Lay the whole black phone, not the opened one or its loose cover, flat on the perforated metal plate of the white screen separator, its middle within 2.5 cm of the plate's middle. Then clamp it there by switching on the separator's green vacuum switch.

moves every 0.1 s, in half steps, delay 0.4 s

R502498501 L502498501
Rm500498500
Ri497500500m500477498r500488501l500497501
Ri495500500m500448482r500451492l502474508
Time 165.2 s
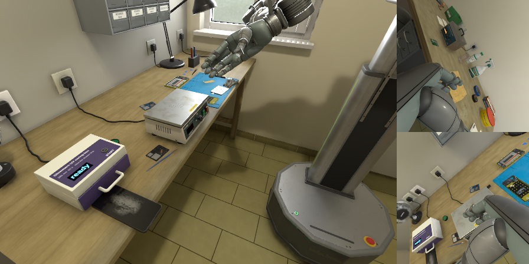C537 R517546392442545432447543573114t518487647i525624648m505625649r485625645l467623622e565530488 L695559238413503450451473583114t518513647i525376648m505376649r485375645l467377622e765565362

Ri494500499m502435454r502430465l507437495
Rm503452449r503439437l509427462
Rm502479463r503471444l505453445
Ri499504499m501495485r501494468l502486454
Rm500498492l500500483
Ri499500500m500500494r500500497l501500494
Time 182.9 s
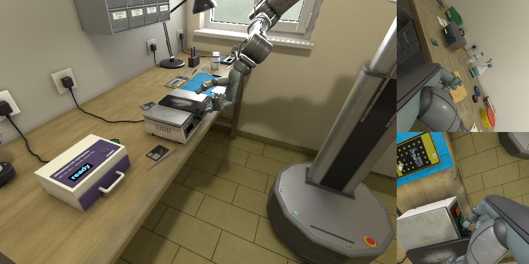C537 R508589414408535480535594506043t518514648i516597649m507552588r488548579l475547571e572529496 L696559238414503450451473583114t518513647i525376648m505376649r485375645l467377622e765565362

R561480473
R578474462i500500499
R582472462i498500500 L504500499
R570476466
R555482473
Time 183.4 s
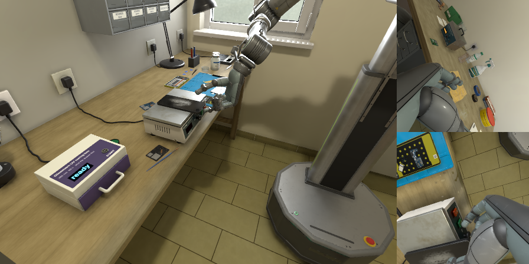C537 R509589414408535481535594507044t518513648i520597650m507552588r488548579l475547571e573530496 L695559238413503450451473583114t518513647i525376648m505376649r485375645l467377622e765565362

R533488484i499500500
L501498503
R509496499
hold
hold
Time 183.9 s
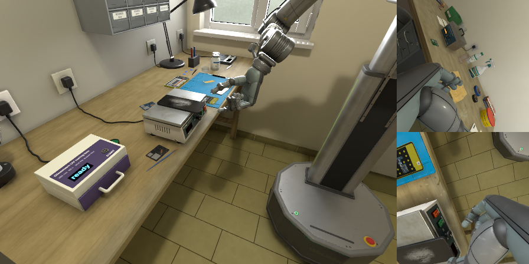C537 R522585408408535481534594507044t518513648i518598650m507552588r488548579l475547571e584540491 L695559238414503450451473583114t518513647i525376648m505376649r485375645l467377622e765565362

R502498501
hold
R497498503497502497500
R493498508493504491500
R484500513487508484500
R477502517483510477500
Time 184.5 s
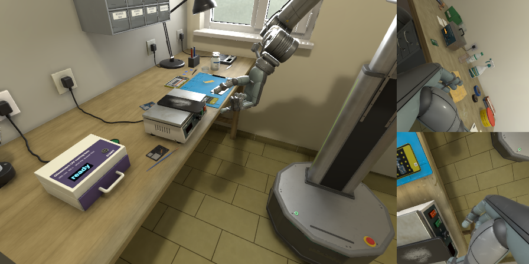C537 R523584407408534481534594507044t518513648i518598650m507552588r488548579l475547571e586542490 L695559238414503450451473583114t518513647i525376648m505376649r485375645l467377622e765565362

R471502521481514472500
R466502524477514468500
R465500526476516468500
R464500527474516465500
R464500527474516465500
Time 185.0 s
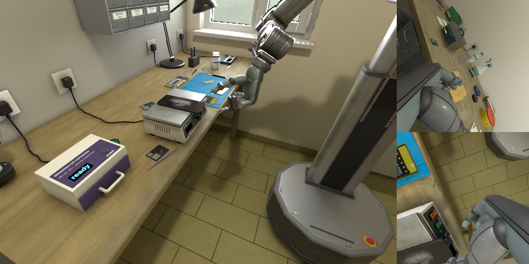C537 R521585408410539482540592501044t518513648i518598650m507552588r488548579l475547571e580537493 L695559238413503450451473583114t518513647i525376648m505376649r485375645l467377622e765565362

R464500527474516465500
R464500527474516465500
R464500527474518465500
R464500527474518467500
R463502525475516470500
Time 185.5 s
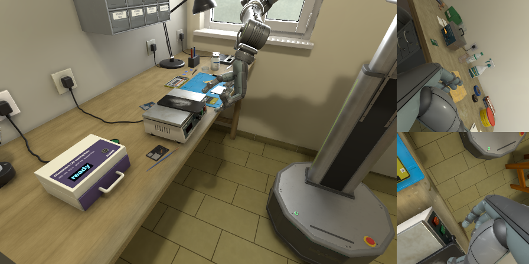C537 R515586413418555484557580482044t518513648i518598650m507552588r488548579l475547571e561515501 L695559238413503450451473583114t518513647i525376648m505376649r485375645l467377622e765565362

R463514520479512475500
R463526514487508484500
R471534511493506491500
R479534505
R490530503
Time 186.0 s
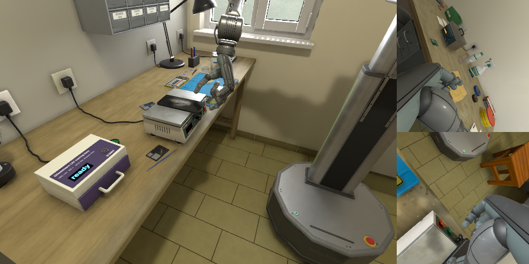C537 R509588418430569482570561463044t518513648i518598650m507552588r488548579l475547571e550494503 L695559238413503450451473583114t518513647i525376648m505376649r485375645l467377622e765565362

R497524501
hold
Rt501502500
Rt502504500
Rt503505500
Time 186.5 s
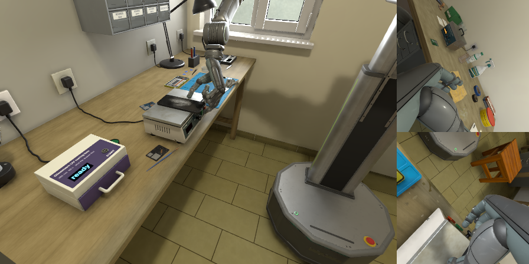C537 R503593419435573480573553457044t518513648i518598650m507552588r488548579l475547571e551497502 L695559238414503450451473583114t518513647i525376648m505376649r485375645l467377622e765565362

R497506501t504506500
Rt505507500
Rt505508500
R498510499502498501500t506508501
R497512501504498506500t506509501
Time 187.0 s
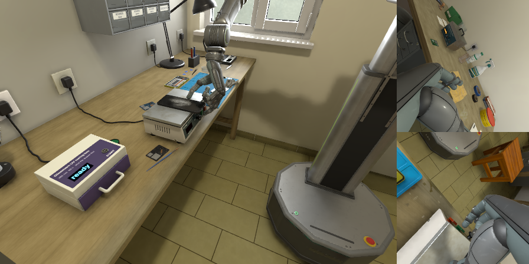C537 R503595420434573481572554457047t515510648i518598650m507552588r488548579l475547571e552499502 L696559238413503450451473583114t518513647i525376648m505376649r485375645l467377622e765565362

hold
R497512501t507511501
hold
Rt507512500
Rt508513500
hold
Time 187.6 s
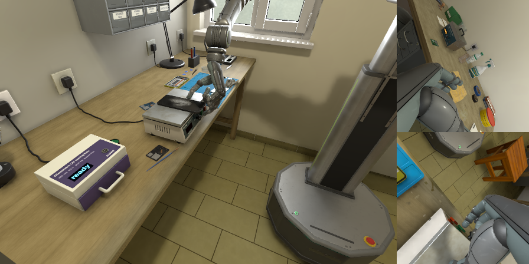C537 R503595420432570481570557458047t516510648i518598650m507552588r488548579l475547571e553501502 L696559238414503450451473583114t518513647i525376648m505376649r485375645l467377622e765565362

Rt508514500
R497508501t508514500
R499506502494500487500t509515500
R500502500490500479500
R499500502489500477500t509516500
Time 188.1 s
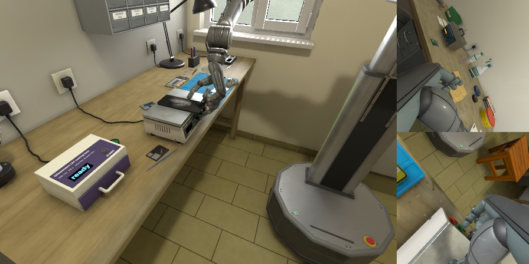C537 R503596420431570482570559459046t516511648i518598650m507552588r488548579l475547571e553502502 L696559238413503450451473583114t518513647i525376648m505376649r485375645l467377622e765565362

Rt509517499
R499506502
Rt508517499
Rt508518499
hold
